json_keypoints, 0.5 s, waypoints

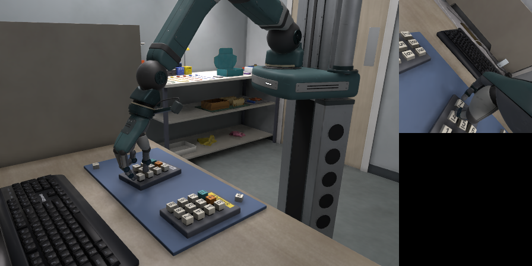R 586 312 50, -19 -14 -97, 83 51 -24, 12, tips 15 28 125, 16 65 126, 7 45 69. Camera 586 1008 365, -21 -93 -30, -98 22 0
{"arm": {"points": [609.6, 328.8, 166.5, 573.2, 304.4, 53.6, 599.5, 320.3, 46.2], "thumb": [14.6, 28.3, 124.6], "index": [15.7, 65.0, 125.9], "middle": [6.6, 44.9, 69.0]}}

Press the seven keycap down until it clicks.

{"arm": {"points": [609.6, 328.3, 174.5, 573.2, 303.7, 61.7, 599.7, 319.8, 54.1], "thumb": [14.7, 27.6, 124.7], "index": [15.6, 64.9, 125.9], "middle": [6.6, 45.0, 72.0]}}
